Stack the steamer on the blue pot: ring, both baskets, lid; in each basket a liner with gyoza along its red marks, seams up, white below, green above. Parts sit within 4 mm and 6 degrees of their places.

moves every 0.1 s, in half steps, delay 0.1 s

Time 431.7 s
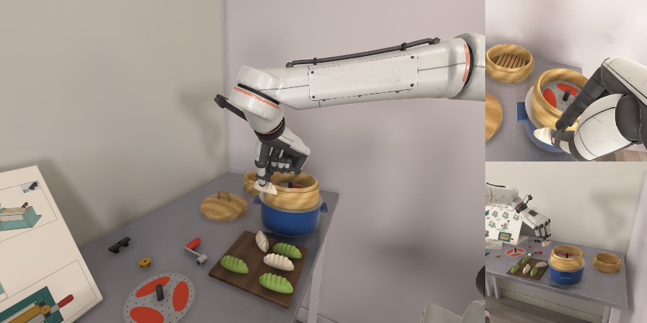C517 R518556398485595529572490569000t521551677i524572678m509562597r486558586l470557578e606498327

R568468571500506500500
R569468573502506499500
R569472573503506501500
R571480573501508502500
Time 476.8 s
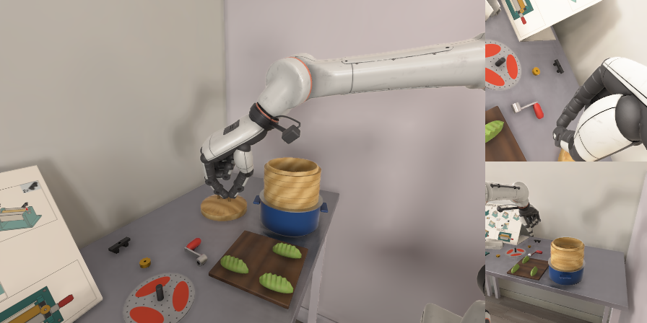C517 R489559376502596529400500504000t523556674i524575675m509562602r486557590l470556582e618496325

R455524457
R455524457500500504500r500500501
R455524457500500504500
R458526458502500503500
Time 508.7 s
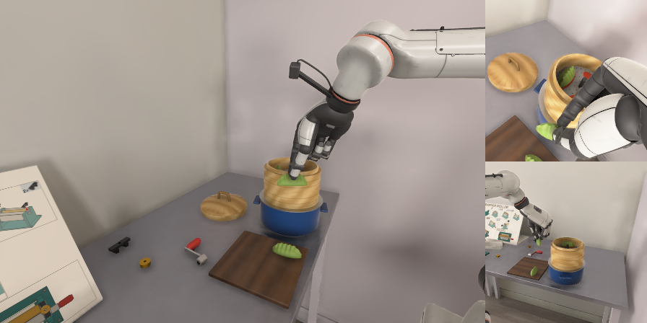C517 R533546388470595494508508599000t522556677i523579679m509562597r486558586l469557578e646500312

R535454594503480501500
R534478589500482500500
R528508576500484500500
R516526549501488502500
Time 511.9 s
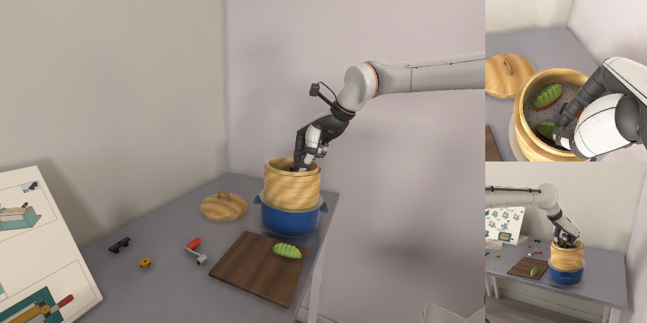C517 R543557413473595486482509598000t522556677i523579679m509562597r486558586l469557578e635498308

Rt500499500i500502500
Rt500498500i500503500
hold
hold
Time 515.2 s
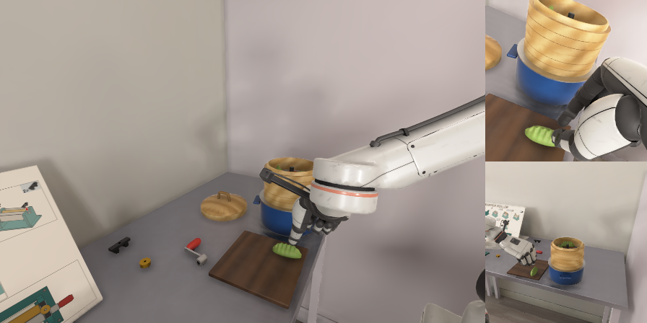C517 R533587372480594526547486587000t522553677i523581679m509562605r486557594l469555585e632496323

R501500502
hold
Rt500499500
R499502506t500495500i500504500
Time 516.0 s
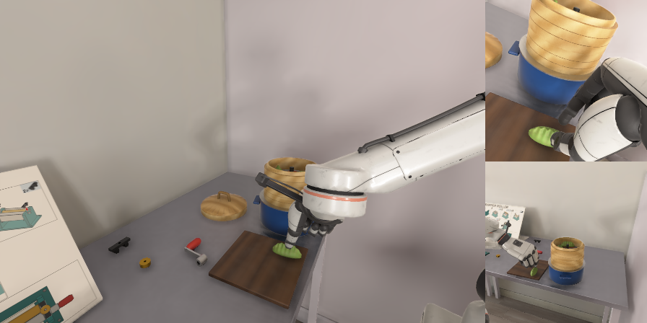C517 R531590376480595525548487587004t522548677i523584679m509562605r486557594l469555585e629496323

R496524509500498500500
R501514502
hold
hold
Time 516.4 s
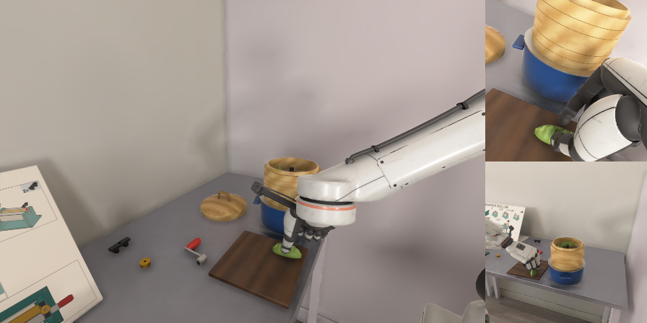C517 R530595378480595524547487587004t522548677i523585679m509562605r486557594l469555585e624496323

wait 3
R501498502
hold
hold
Rt500502500i500498500
Rt500506500i500494500
hold
Rt500506500i501493500
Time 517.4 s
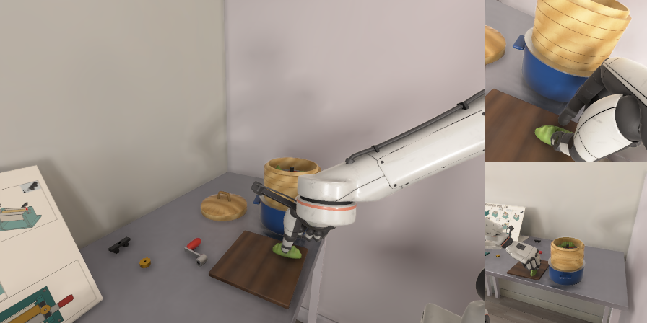C517 R530595378480595524547487587001t522550677i523583679m509562605r486557594l469555585e625496323

Rt500505500i501493500
Rt500501499i501497499
Rt500504498i501495498m500500498r500501498l501500499
Rm500500496r500500496l501501497
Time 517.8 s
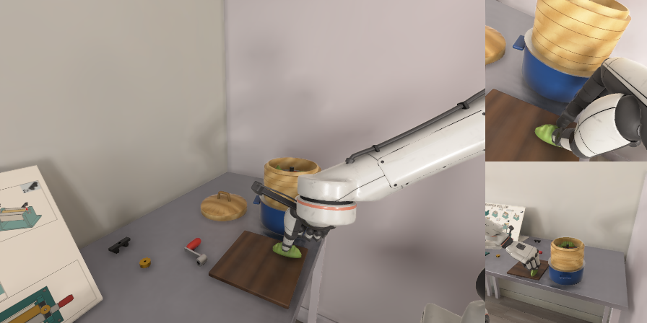C517 R530595378480595524547487587000t522554677i523577679m509562605r486557594l469555585e625496323

Rt500506499i500495499m500499495r500500496l501501496
Rm500500495r500500496
Rm500500496r500501496l500501497
hold
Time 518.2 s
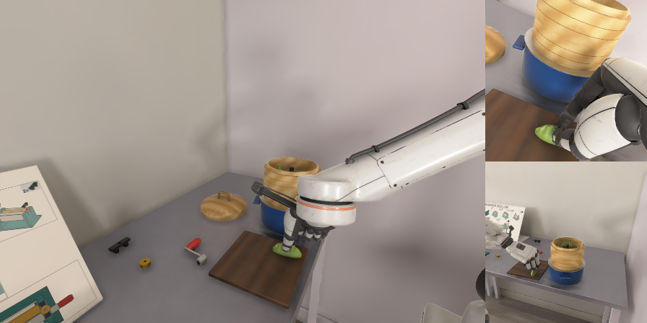C517 R530595378480595524547487587000t521554677i523577679m509561600r486557590l470556581e625496323

R503490501
R503478501
R501454502500504500500
R501430502500508500500
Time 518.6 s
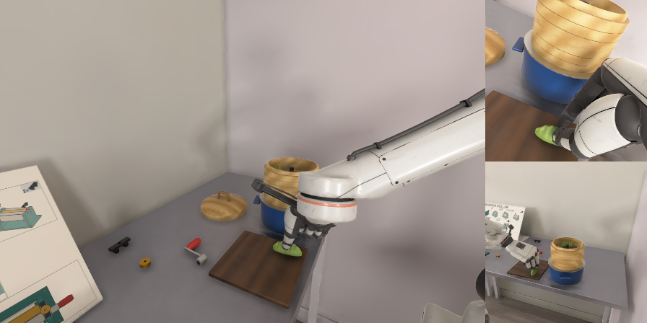C517 R530593378480595524547487587000t521554677i523577679m509562598r486558587l470557579e626496323

R502412499498510501500
R502400499498512501500
R503396505500512500500
R503396512500512500500
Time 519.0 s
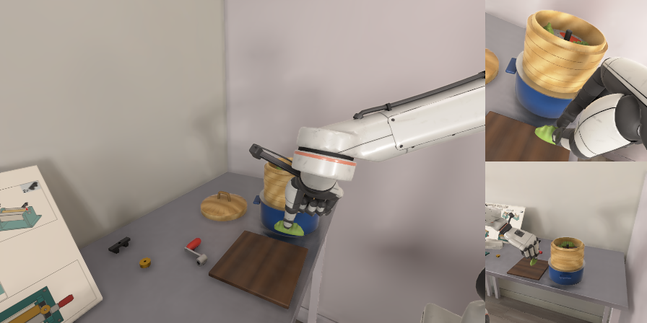C517 R530575378481595525553488584000t521555677i523577679m509562598r486558587l470557579e629496323

R508400524498512501500
R513402537498514501500
R517414551500514500500
R521422565500512500500
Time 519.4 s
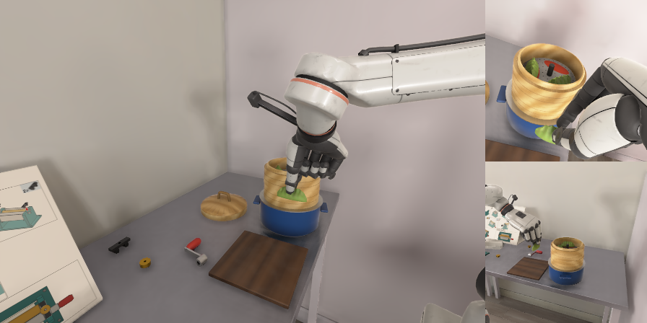C517 R532553382483595526561490579000t521555677i523577679m509562598r486558587l470557579e629496322

R527434578500512500500
R530446587501512502500
R531462592503512501500
R533472595503512501500
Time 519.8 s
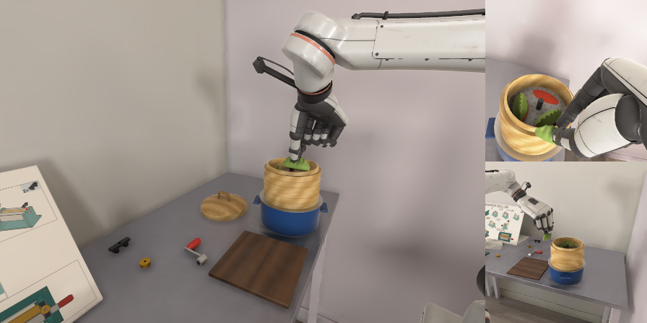C517 R537538398485595526567491573000t521555677i523577679m509562598r486558587l470557579e626496323

R533482599503514501500
R533492599502514499500
R529510588503512501500
R525532574503510501500
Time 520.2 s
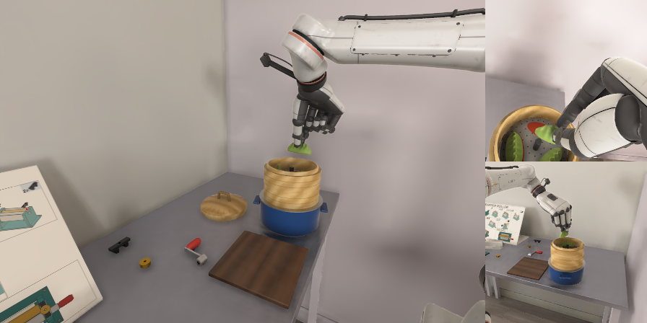C517 R544534419487595527574492567000t521555677i523577679m509562598r486558587l470557579e620496325

R517538546503508501500
R508534521503506501500
R502520503
hold
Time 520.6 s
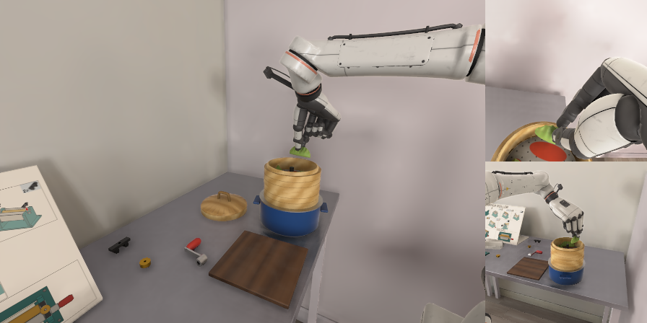C517 R548541430488595528578492562000t521555677i523577679m509562598r486558587l470557579e617497328

hold
hold
R502504499
R502510499502500499500
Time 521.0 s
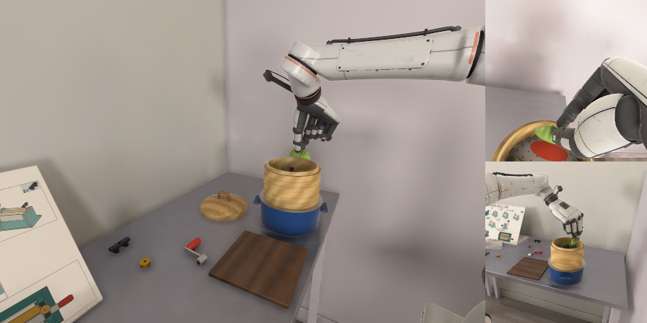C517 R548542430488595528578491562000t521555677i523577679m509562598r486558587l470557579e617497328

R502520499t502504498i501495498m500501499r499501499l500500499
R501530497502498496500
R501536497502496496500
R501538497503496498500
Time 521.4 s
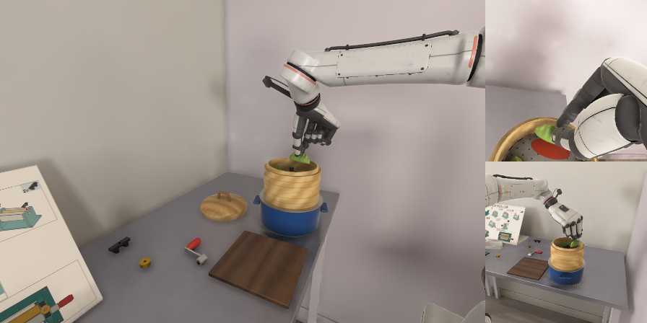C517 R548547430489595529578489562000t522554677i523577679m509563597r486558586l469557578e617496328

R501536497
R502532499
R502522499
R502512499
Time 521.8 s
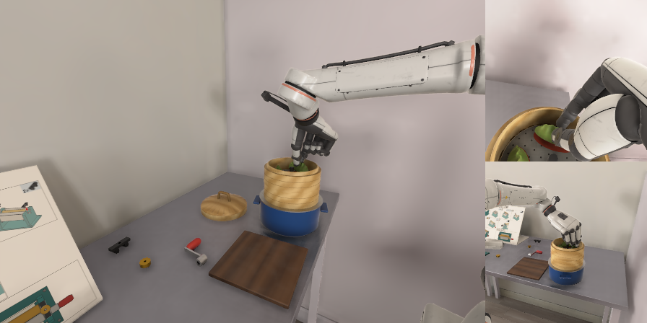C517 R548555429490595531576488563000t523554676i523576678m509563597r486558586l469557578e618496327

R502504499
hold
R503500501
hold
hold
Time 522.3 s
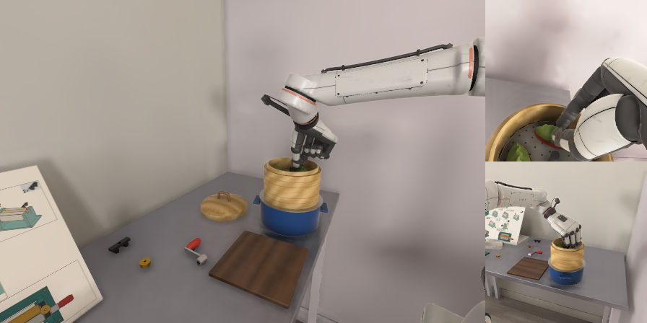C517 R548556429490595531576488563000t523554676i523576678m509563597r486558586l469557578e618496327

hold
R502500499
Rt500505499
hold
R502500499
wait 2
Rt500502499i500498499
Rt500499500i500499500
Ri500501500
Rt500498500i500502500
Rt500498500
Ri500502500
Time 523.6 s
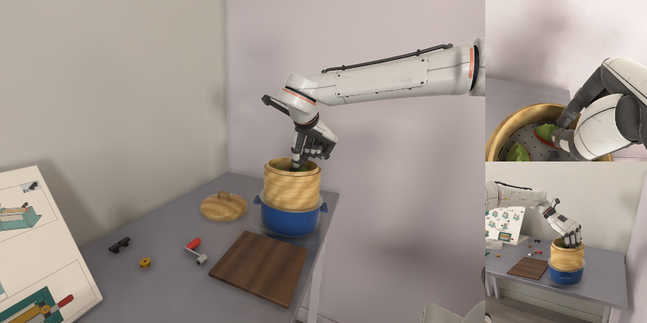C517 R548557429490595531576488563000t522553676i523578678m509563597r486558586l469557578e618496327

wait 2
R502496499t500499500
hold
R502496499i500501500m500500501r500500501l500500501
R500496500t500501500m500500503r500500503l500500502
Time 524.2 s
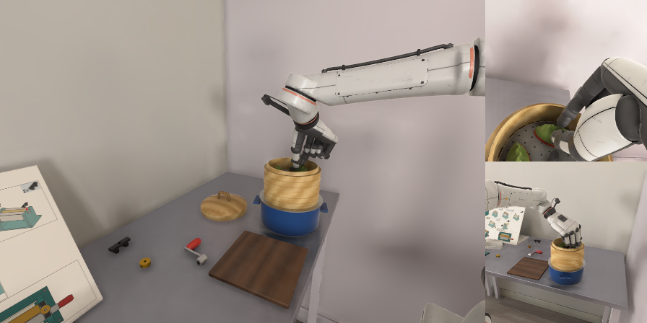C517 R548556429490595531576488563000t522551676i523580679m509563597r486558586l469557578e618496327

Rr500498504l501498504
Rt499501500m500500503r500498504l501498504
Rm500500503r500500503l501499504
R502492499m499500503r500500503
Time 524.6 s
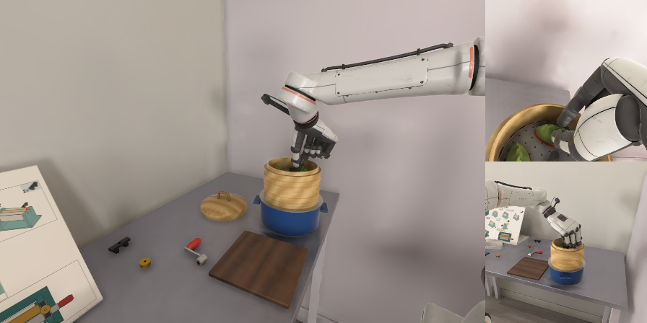C517 R548556429490595531576488563000t522552676i523581679m509563600r486557590l469555582e618496327

R502480499m499500503
R498458501500498500500m500500503r500500502
R492434503498496501500
R471434506498492501500m500499502
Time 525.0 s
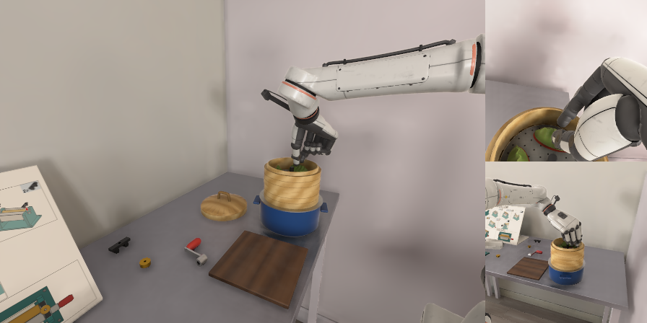C517 R547551429490595531576488564000t521552676i523581679m509563604r486557593l470556584e618496327

R435452512498488501500
R407482517497486502500
R398504521498486504500
R396518522499484506500
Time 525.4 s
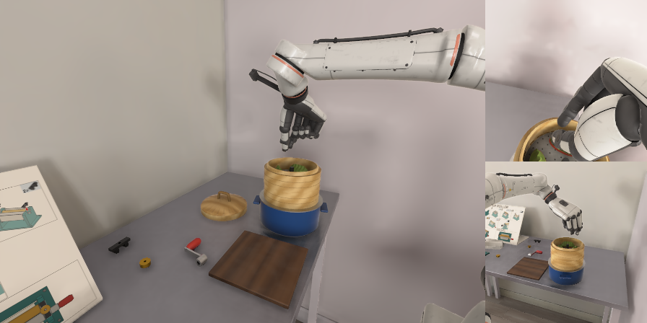C517 R535541431487595528571490569000t521552676i523581679m509562606r486557594l470556584e610498332

R398524521500484504500
R399530520500484504500
R403536518499484506500
R407546517500484507500
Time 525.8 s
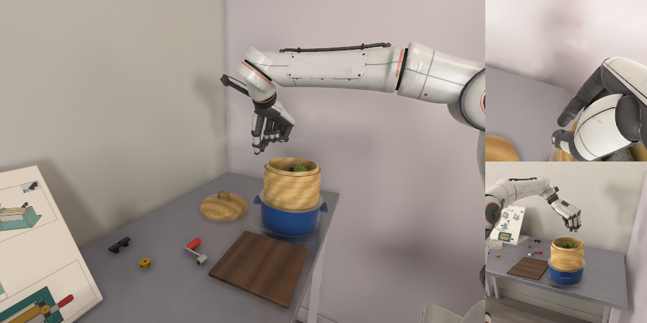C517 R512546436482595525563492577000t521552676i523581679m509562606r486557594l470556584e595503340

R414556518500484507500
R427570515500484507500
R441584511501484506500
R456592508501486506500
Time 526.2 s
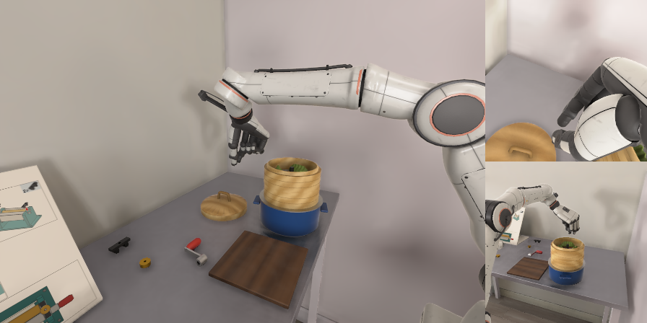C517 R493558440477595521555495584000t521552676i523581679m509562606r486557594l470556584e584509345

R473590505500486507500
R488574503500488507500
R497550499
R502528499502496503500
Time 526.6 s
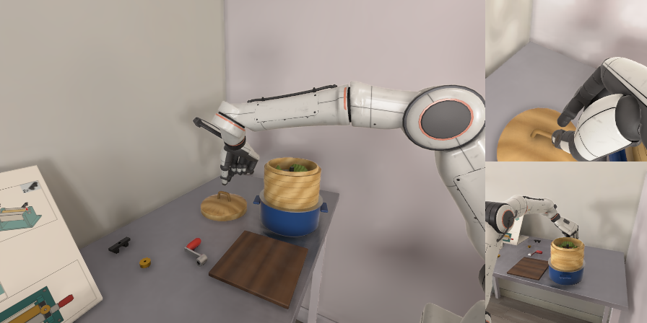C517 R486576442472594518546496589000t521552676i523581679m509562606r486557594l470556584e582510346

R502512499501498502500
hold
hold
hold
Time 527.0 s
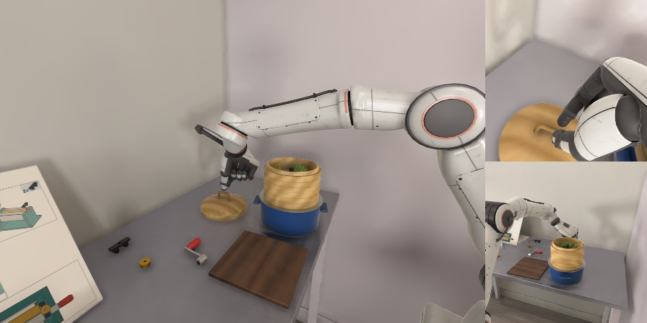C517 R486580441471594519545496589000t521552676i523581679m509562606r486557594l470556584e583510346

R499504506t500495500i499506499
R496512512t500493500i499508499
R489526521500498500500i499507500
R487536525
R492534517
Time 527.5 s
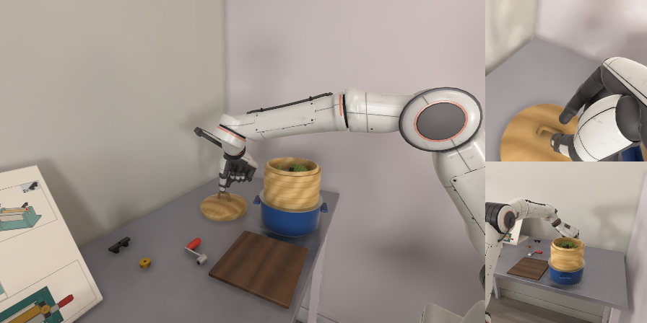C517 R484583444471594518545496589007t521546676i522587678m509562606r486557594l470556584e581511348

R499522506
R502508499
hold
hold
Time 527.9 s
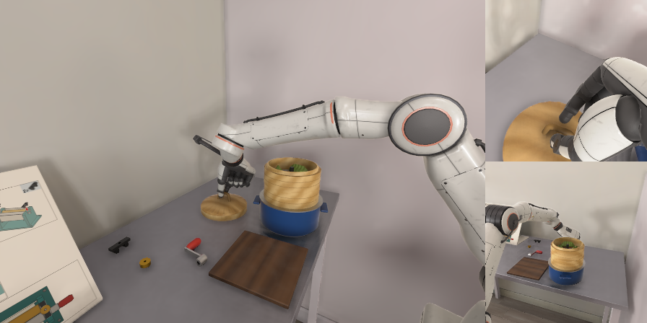C517 R483589446471594518544496590008t521545676i522588678m509562606r486557594l470556584e579513350

hold
hold
hold
R504496500
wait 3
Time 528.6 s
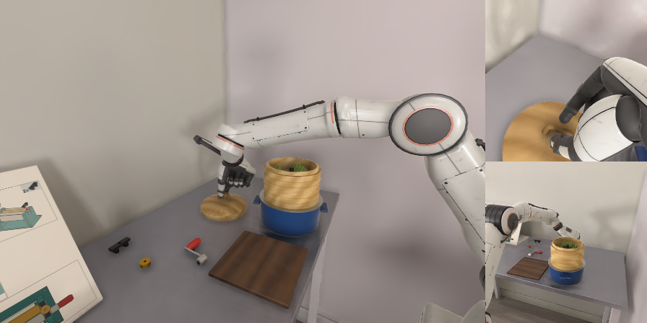C517 R483589446471594518544496590008t521545676i522588678m509562606r486557594l470556584e579513350

Rt500503500i500497500
Rt500505500i500495500
Ri500495500
Rt500504500i500495500
Rt500504500i501495500
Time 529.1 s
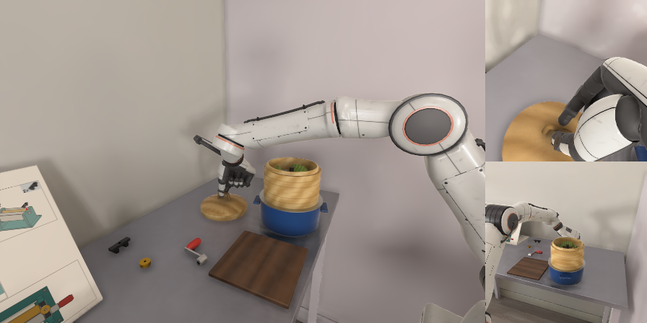C517 R483589446471594518544496590001t521550676i522583678m509562606r486557594l470556584e579513350

Rt500504500i501495500
Rt500504500i501494500
Rt500502499i500496499m500500499
Rt501507498i501492497m500500496r500500497l501500498
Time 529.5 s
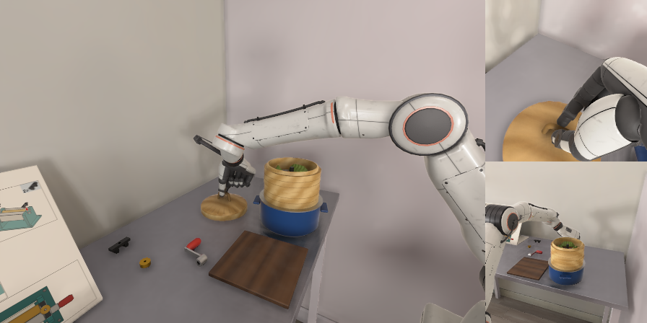C517 R483589446471594518544496590000t521552677i523579679m509562606r486557594l470556584e579513350

Rt501512496i502488495m500499495r500500496l501501496
Rm500500495r500500496
R502498499t501514496i502488496m500500495r500500496l501501496
Rm500500495r500500496l501501497
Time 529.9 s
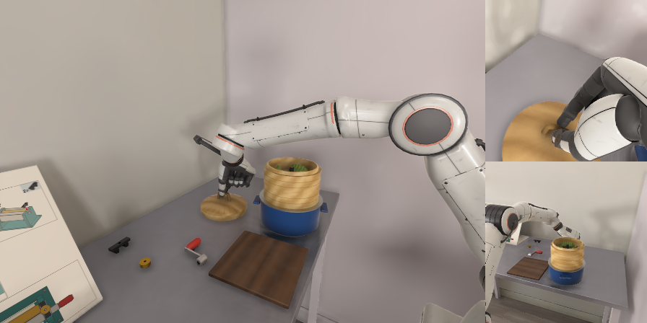C517 R483589446471594518544496590000t522552677i523578678m509561600r486557590l470557581e579513350

Rm500500496r500501496l500501497
Rm500500496r500501496l500501497
R503496501t501512496m500500496r500501496l500501497
R503486501m500500496r500501496l500501497
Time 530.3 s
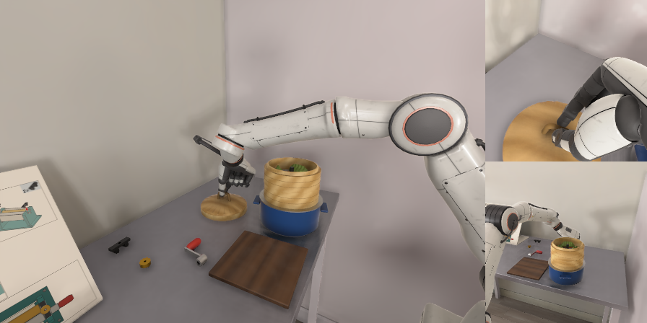C517 R483589446471594518544496590000t521553677i523579678m509562595r486558585l470558576e579513350

R502468499m500501496r499501496l500501497
R502440499
R502414499500498500500t502512496m500501497r499502498l500501498
R503400501
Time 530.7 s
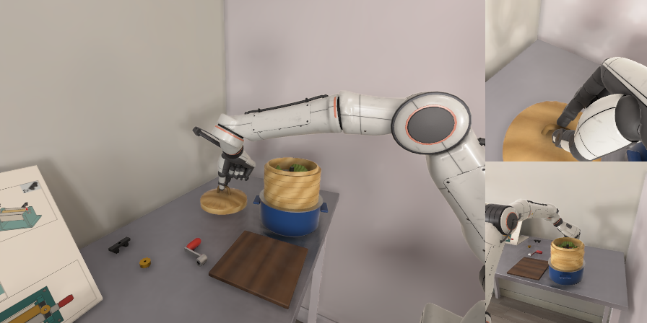C517 R483580446471594518544496590000t521553676i523578678m509563591r486559581l469559573e579512349

R503392501
R502392499
R503388498
R508392497
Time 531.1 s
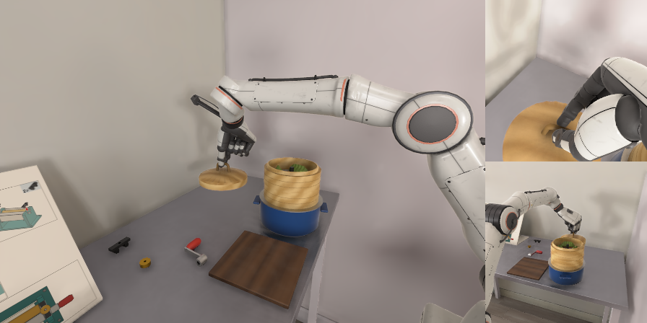C517 R483557446471594518544496590000t521553676i523578678m509563589r485560580l469560572e580512349

R514394496
R529398489
R545406482
R565420476
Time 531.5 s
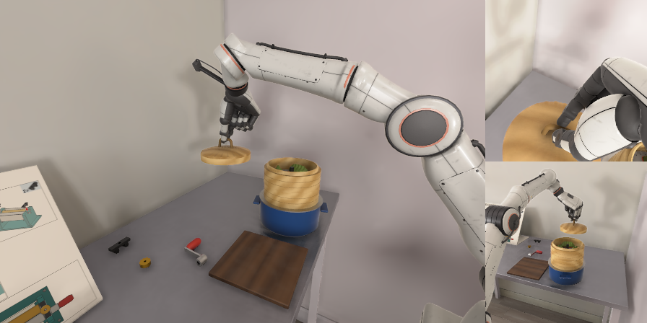C517 R487534444471594518544496590000t521553676i523578678m509563589r485560580l469560572e578514350

R582438468
R593462464
R601480461
R603494462
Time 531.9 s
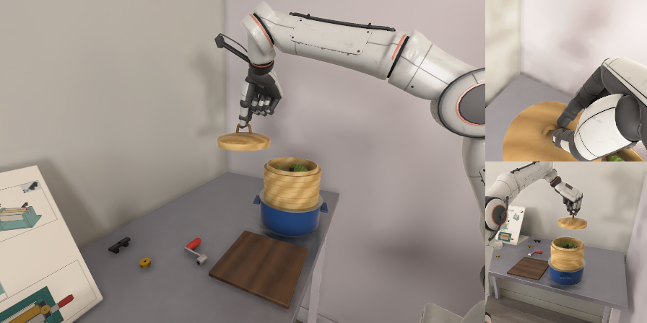C517 R505523437470594519543496590000t521553676i523578678m509563589r485560580l469560572e592504343

R602502460
R604508459499500498500
R601512458
R590520463
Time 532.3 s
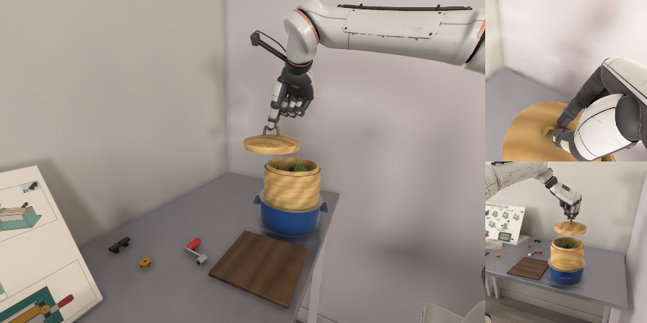C517 R527524428469593519543496590000t521553676i523578678m509563589r485560580l469560572e615497329

R577528469
R549530481
R524526492
R506514499
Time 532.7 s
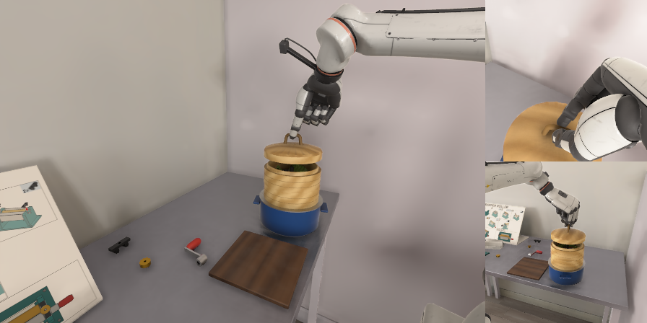C517 R540530422469593518543496590000t521553676i523578678m509563589r485560580l469560572e630496318

Rt503512497m500501500r500501499
hold
hold
hold
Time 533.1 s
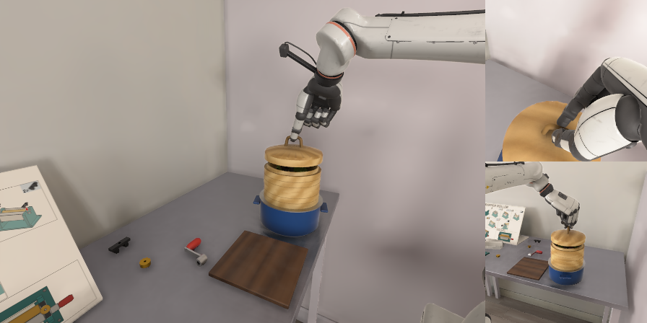C517 R541531422470594518543496590000t522553677i523578678m509564589r486561579l469560572e631497318

hold
R500500500
hold
R501500502
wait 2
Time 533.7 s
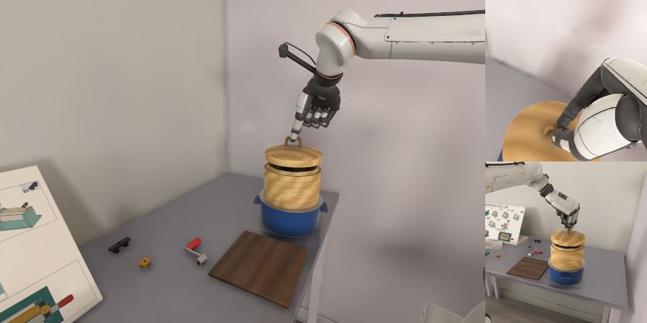C517 R541531422471594518543496590000t522553677i523578678m509564589r486561579l469560572e630496318

hold
R502502499
R502506499498500501500
R502510499
R503510501
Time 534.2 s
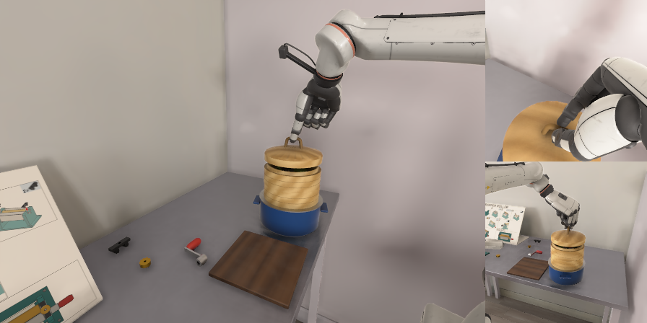C517 R541532422470594517543497590000t522553677i523578678m509564589r486561579l469560572e630497318

R503510501
R501510502
R500510500
R502508499
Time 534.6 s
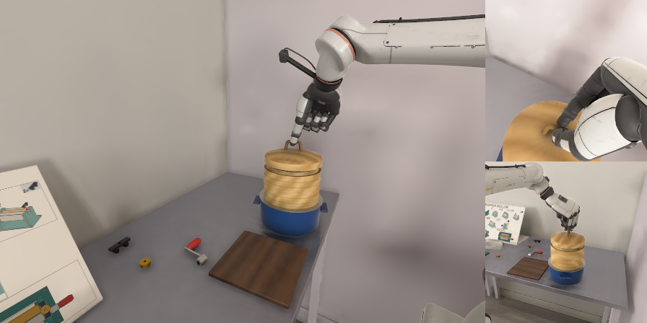C517 R541535422470594517543497590000t522553677i523578678m509564589r486561579l469560572e631497318

R502508499
R503508501
R501508502
R503508501
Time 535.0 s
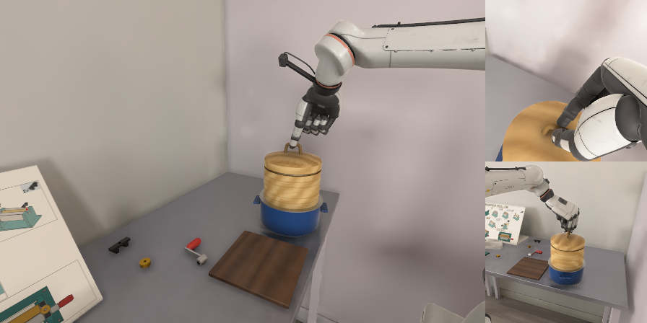C517 R541537422470594517543497590000t522553677i523578678m509564589r486561579l469560572e631497318

R502508499
R502504499
R500502500
hold
